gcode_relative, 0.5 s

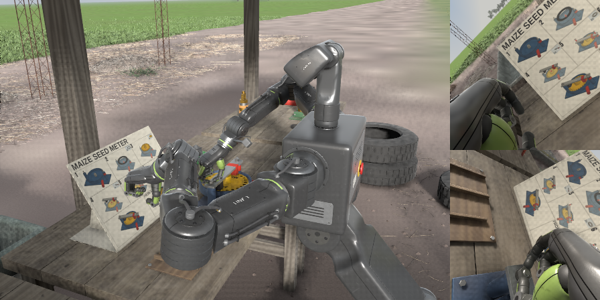R 431 -112 101, 6 7 -100, 60 80 9, 5, tips 17 32 106, 18 60 108, 7 44 64, -10 41 57, -22 41 52. L 454 251 202, 26 1 -96, -96 9 -26, 15, tips 17 -26 106, 17 -69 108, 6 -43 74, -10 -40 66, -22 -39 60. Base. Camera -180 1049 714, 40 -85 -35, -91 -42 -2

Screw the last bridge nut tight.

T1 G91 G1 X-0.1 Y-2.7 Z0.0 A0.0 B0.0 C-37.2 S0.0
T1 M100 (little) -0.5 1.3 -1.2
T2 G91 G1 X-0.1 Y-0.2 Z0.1 A0.0 B0.0 C0.0 S15.3
